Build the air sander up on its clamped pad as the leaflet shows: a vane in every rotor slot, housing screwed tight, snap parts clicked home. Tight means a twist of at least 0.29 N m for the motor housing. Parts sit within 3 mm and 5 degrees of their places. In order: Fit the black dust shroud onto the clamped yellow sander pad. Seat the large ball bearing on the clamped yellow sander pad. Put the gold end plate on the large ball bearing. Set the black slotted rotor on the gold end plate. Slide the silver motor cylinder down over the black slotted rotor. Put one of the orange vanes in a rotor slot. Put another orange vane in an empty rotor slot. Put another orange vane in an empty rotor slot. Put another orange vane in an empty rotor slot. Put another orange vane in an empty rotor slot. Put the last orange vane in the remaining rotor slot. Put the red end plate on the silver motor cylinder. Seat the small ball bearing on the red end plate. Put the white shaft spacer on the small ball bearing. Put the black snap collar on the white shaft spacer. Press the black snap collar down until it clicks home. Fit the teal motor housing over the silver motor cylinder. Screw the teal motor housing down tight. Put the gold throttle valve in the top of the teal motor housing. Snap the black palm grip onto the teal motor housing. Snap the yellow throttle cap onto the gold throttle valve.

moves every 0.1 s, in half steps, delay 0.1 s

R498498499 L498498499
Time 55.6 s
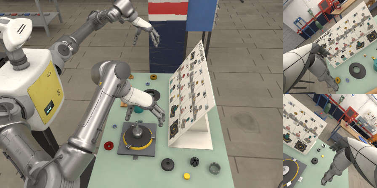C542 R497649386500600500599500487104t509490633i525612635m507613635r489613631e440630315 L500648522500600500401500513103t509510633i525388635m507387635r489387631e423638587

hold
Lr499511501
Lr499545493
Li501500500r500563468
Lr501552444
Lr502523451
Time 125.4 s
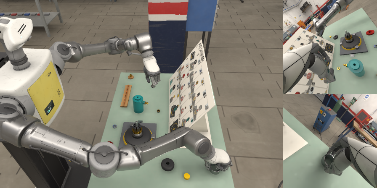C542 R572721377500600500600500504040t514523634i526579635m507580635r489545563e461666354 L505684478500600500457500591014t516471622i518428624m507453580r489457572e450672565

R478450501t500513498r500501498
R460442504502498500500t500513497r500501499
R436438508t500513497
R415440513500496502500t500513497e466488424
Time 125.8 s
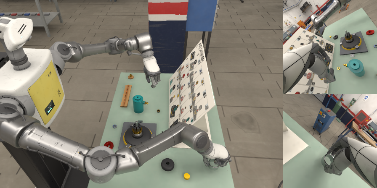C542 R569712378501600500600499505040t514523634i526579635m507580635r489546560e458664346 L506684478500600500457500591014t516471622i518428624m507453580r489457572e450672565

R401450515500494502500t500513498e463492425
R395458518500494502500t500513498e460494432
R394462522500494502500t500513498e463492441
R395466526501492504500t500513497
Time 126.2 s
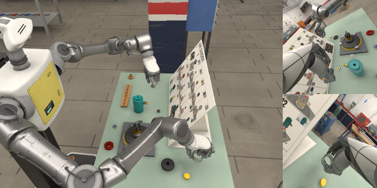C542 R552702381502600500600498507040t514523634i526579635m507580635r489546560e449662329 L505684478500600500457500591014t516471622i518428624m507453580r489457572e450673565

R397468532501492504500t500513497
R400466538501494504500t500513497
R402464545501494504500t500513498
R405466555501492504500t500513498
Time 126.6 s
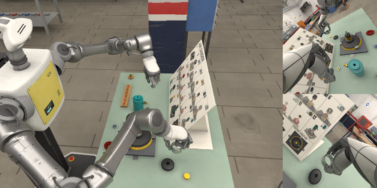C542 R527694388502600500599498512040t514523634i526579635m507580635r489546560e442661319 L505684478500600500457500591014t516471622i518428624m507453580r489457572e450673565

R412466561499492504500t500513498
R416464567499494502500t500513497e518482516
R419466570500494502500t500513497
R420470574500494502500t500513497
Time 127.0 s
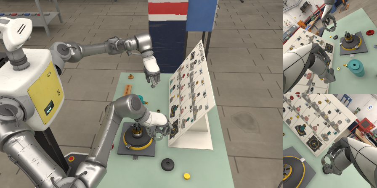C542 R511688399501600500599499517040t514523634i526579635m507580635r489546560e443659319 L505684478500600500457500591014t516471622i518428624m507453580r489457572e450673565

R423476573501494504500t500513498
R431484569t500513498
R444500555499498502500t500513498
R458514539t500513497
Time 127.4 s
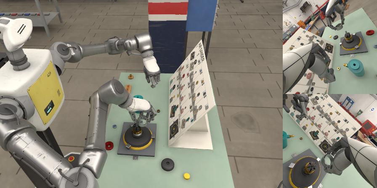C542 R494683415500600501598499520040t514523634i526579635m507580635r489546560e449657327 L505684478500600500457500591014t516471622i518428624m507453580r489457572e450673564

R476530520500498502500t500513497
R489542507t500513497
R496540499t500513497
R498532499t500513498
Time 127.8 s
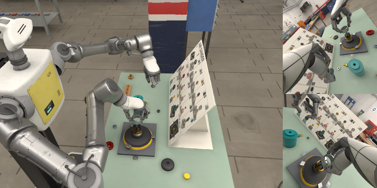C542 R487689422500600500598500521040t514523634i526579635m507580635r489546560e451662331 L505684478500600500457500591014t516471622i518428624m507453580r489457572e450673564

R498516499t500513498
Rt500513498
R496498499t500513497
Rt500513497
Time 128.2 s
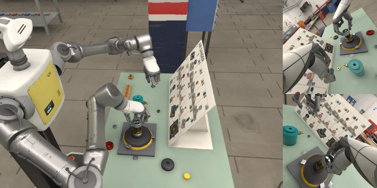C542 R487693422499600500598501521040t514523634i526579635m507580635r489546560e450665331 L505684478500600500457500590014t516471622i518428624m507453580r489457572e450673564

Rt500513497
R497502497500500498500t500513497
R495506495t500513498
R495508495t500513498
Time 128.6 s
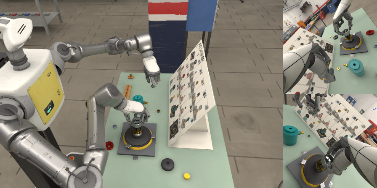C542 R487693422500600500598500521040t514523634i526579635m507580635r489546560e450665331 L505684478500600500457500590014t516471622i518428624m507453580r489457572e450673565

R495508497t500513498m500493498
R498508499t500513497
R498508499t500513497
R498508499t500513497
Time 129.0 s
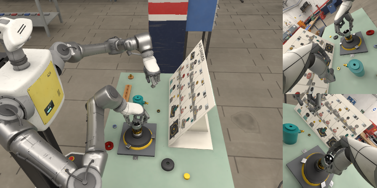C542 R487696422500600500598500522040t514523634i526579635m507580635r489546560e449667330 L505684478500600500457500590014t516471622i518428624m507453580r489457572e450673564

R498508499t500513497
R498510499t500513498
R498510499t500513498e498500499
R498508499t500513498
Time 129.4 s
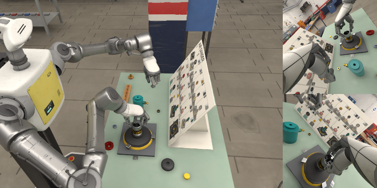C542 R487698422500600500598500521040t514523634i526579635m507580635r489546560e448669330 L505684478500600500457500590014t516471622i518428624m507453580r489457572e450673564

R498506499t500513497
R498508499t500513497
R498508499t500513497
Rt500513497
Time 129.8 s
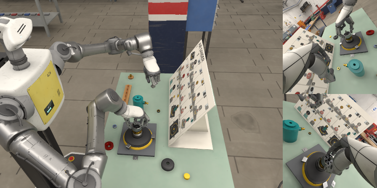C542 R487700422500600500598500521040t514523634i526579635m507580635r489546560e448669330 L505684478500600500457500591014t516471622i518428624m507453580r489457572e450673565

Rt500513498
Rt500513498
Rt500513498
Rt500513497
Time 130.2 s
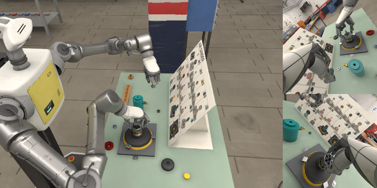C542 R487701422500600500598500521040t514523634i526579635m507580635r489546560e448670330 L505684478500600500457500591014t516471622i518428624m507453580r489457572e450673565

Rt500513497
R498500499t500513497
R500500498t500513497
Rt500513498
Rt500513498
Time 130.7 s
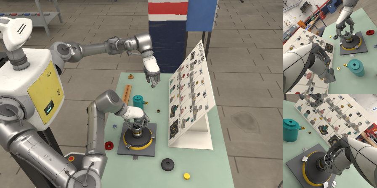C542 R487701422500600500598500521040t514523634i526579635m507580635r489546560e448670330 L505684478500600500457500591014t516471622i518428624m507453580r489457572e450673565

Rt500513498
Rt500513497
Rt500507499i499497500m500496499
R498500499t500501500i500499500m500499500
Rt500499500i500501500m500501500
R498498499
Rt500499500i500501500m500501500
R498496499i500501500m500501500
R498490499t499496500i500504500m500505500
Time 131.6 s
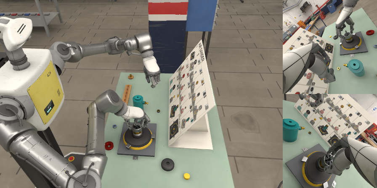C542 R487701422500600500598500521044t514521634i526581635m507581636r489546560e448670330 L505684478500600500457500590014t516471622i518428624m507453580r489457572e450673565

R498480499t499492500i500508500m500507500r500498505
R498472499t499491500i500508500m500508500r500497507
R498470499m500504500r500498508
R498476499i499502500r500499506
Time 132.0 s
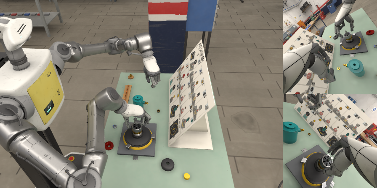C542 R487697422500600500598500521060t512513634i526589636m507589636r489544566e449668330 L505684478500600500457500591014t516471622i518428624m507453580r489457572e450673565

R498486499r500500504
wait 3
Ri500501500
Rt499496500i498506501m499491497
Rt498488501i495514501m498471481
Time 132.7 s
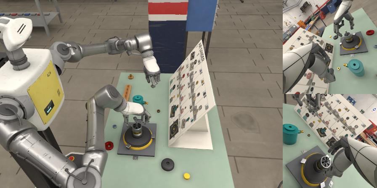C542 R487695422500600500598500521063t512511634i525590636m507590636r489543571e449666330 L505684478500600500457500591014t516471622i518428624m507453580r489457572e450673565

Rt497482499i493517499m499463462
Rt497484498i493514497m501471452
Ri496508498
hold
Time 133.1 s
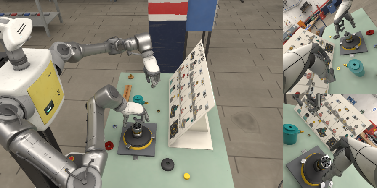C542 R487695422500600500598500521069t509494634i518609635m506551596r489543571e449666330 L505684478500600500457500591014t516471622i518428624m507453580r489457572e450673565

Rm500499496
hold
R498490499t501506501i500497501
R498474499t502509501i500494501m500500499
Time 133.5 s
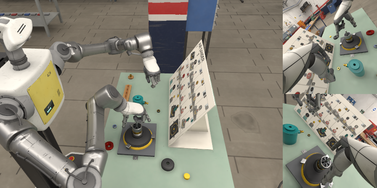C542 R487695422500600500598500521073t509490633i517612634m507547581r489543571e449666330 L505684478500600500457500590014t516471622i518428624m507453580r489457572e450673565

R496460499t502511501i500491501
R497448503t502510500i500490500
R494450510t502510498i500490500
R492468517t502510494i499490497
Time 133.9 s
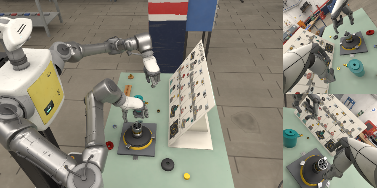C542 R487686422500600500598500521053t511504634i517600636m507547580r489543571e451661331 L505684478500600500457500590014t516471622i518428624m507453580r489457572e450673565

R490490525t502510492i499490494
R487514532t503509490i500490491
R486526533t502509493i500491491
R488524526t502509496i501491494
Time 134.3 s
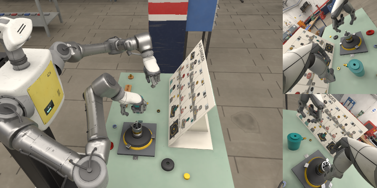C542 R485686428500600500598500521032t514518624i516586628m507547580r489543571e454659336 L505684478500600500457500590014t516471622i518428624m507453580r489457572e450673565

R491518515t501507499i501491497
R495508505i502490500
Rt500503500i501489500
Rt500503500i500496500
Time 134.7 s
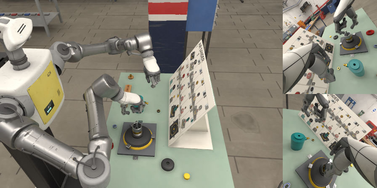C542 R484689431500600500598500521020t516525622i517575623m507547580r489543571e456662340 L505684478500600500457500590014t516471622i518428624m507453580r489457572e450672564

Rt501504500i500496500
Ri500497500
Rt501504500 B499504500
Rt500504500 B497513500
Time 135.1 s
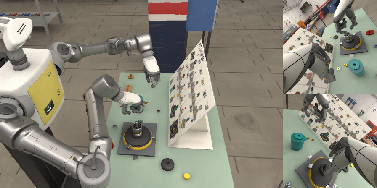C542 R484689431500600500598500522012t516529622i518568624m507547580r489543571e456662340 L505684478500600500457500590014t516471622i518428624m507453580r489457572e450673564

Rt501504500i500499500 B495526499
Rt500501500i500498499 B492538499
R497498511t500503499i501495498m500500498r500500499 B490548500
Rt500499500i500499500m500500501r500500501 B489556500
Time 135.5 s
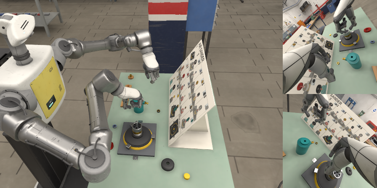C542 R483689440500600500598500521008t517533622i518567624m507547580r489543571e455662350 L505684487500600501458499591014t516471622i518428624m507453580r489457572e449672575

Rt500503499i500498499m499500500r500500499 B488560499
Rt500500501i500502501m500500501r500500501 B487560499
Rt500501500i500499500 B488559499
Rt500500501i500502501 B489555499
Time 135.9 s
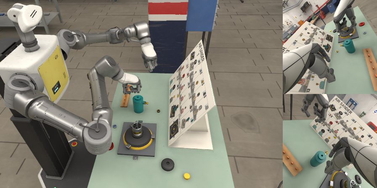C542 R481689470500600500598500521005t517534622i519565623m507547580r489543571e453662375 L503684517500600500458500591014t516471622i518428624m507453580r489457572e447672600

B490547499
B492537500
B495525500
B498512500
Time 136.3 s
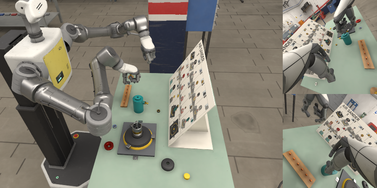C542 R480689488500600499598500521006t517535622i519567624m507547580r489543571e451663396 L502684535500600500458500591014t516471622i518428624m507453580r489457572e447673621

hold
hold
hold
hold
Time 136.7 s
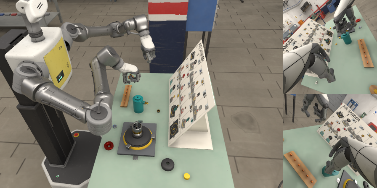C542 R480689490500600500598500521006t517535622i519567624m507547580r489543572e451663398 L502684536500600500458500591014t516471622i518428624m507453580r489457572e447673623

R491506521500504500500
R486516536500508500500 L498498499
R479528557500514500500e526502564
R473538573500520500500e537468579
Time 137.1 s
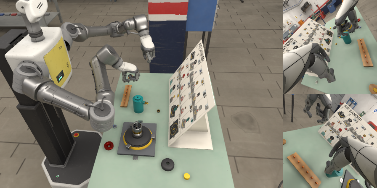C542 R478692496500600500599500517006t517535622i519567624m507547580r489543572e453664404 L502684537500600500458500591014t516471622i518428624m507453580r489457572e446673624

R470544586500526498500e540452601
R469550588500530500500e536450609
R474552577500526500500e525456599
R480552559500518500500e514468581
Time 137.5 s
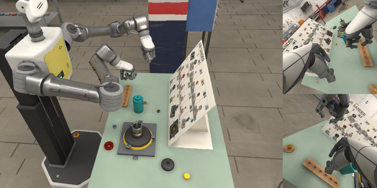C542 R472702514500600499600500497006t517535622i519567624m507547580r489543572e461656425 L502684537500600500458500591014t516471622i518428624m507453580r489457572e446672624

R486542534502510500500e507470554
R491532515502504500500e504470526
R495516503
hold
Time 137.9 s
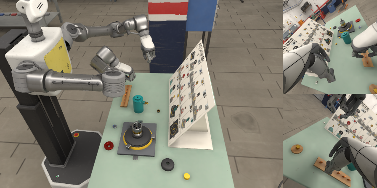C542 R470711521500600499599500490006t517535622i519567624m507547580r489543572e463649438 L502684537500600500458500591014t516471622i518428624m507453580r489457572e447673623

R498498499500500500500
hold
R498500499
R498514500
